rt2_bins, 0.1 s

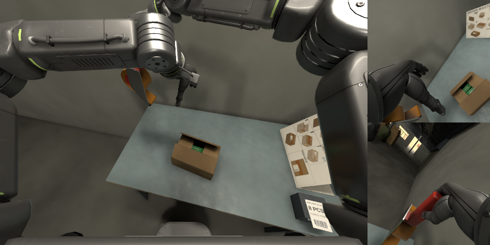R 583 150 661, 17 34 -92, 36 85 38, 16, tips 9 24 104, 15 52 105, 3 52 105, -9 36 47, -18 35 43. L 477 -8 566, 5 2 -100, -86 51 -4, 81, tips 13 11 103, 18 -89 104, 3 -90 105, -11 -90 103, -23 -88 85. Base. Head 0 50. Camera 133 2 835, 64 0 -77, 0 -100 0

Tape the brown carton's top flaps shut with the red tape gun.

0 128 124 129 125 129 128 252 128 128 128 128 128 128 128 128 128 128 128 128 128 128 128 129 110 122 127 129 132 0 128 128 128 128 128 128 128 128 128 128 128 128 128 128 128 128 128 128 128 128
